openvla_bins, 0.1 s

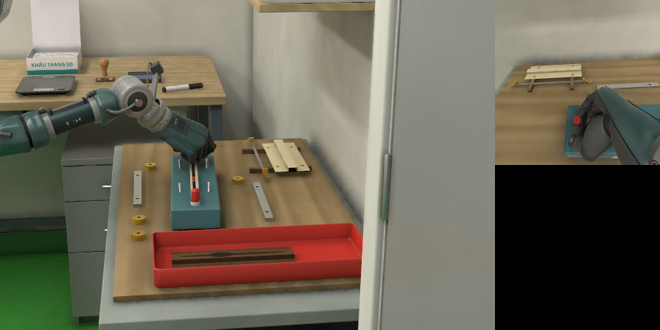R -117 -23 1792, 4 56 83, 97 16 -15, 3, tips 18 34 107, 18 59 109, 7 44 66, -10 40 59, -21 39 54. Base. Camera 623, 0 -95 -32

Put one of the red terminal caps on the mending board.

128 127 128 136 128 126 0 128 128 127 128 128 127 128 128 128 128 129 127 128 129 127 128 128 128
